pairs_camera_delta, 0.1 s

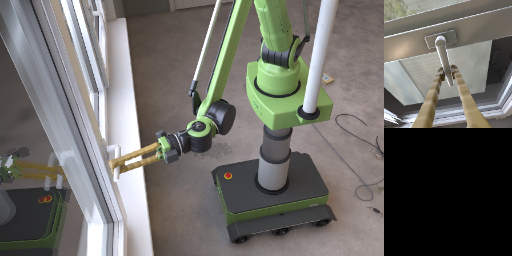R -211 108 1068, -91 33 -25, 6 71 70, 13. Camera 2032, -6 -71 -70

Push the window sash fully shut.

position x=-19 y=+3 z=-3 rotation rx=-0.6 ry=-0.7 rz=-0.7 grip=-13
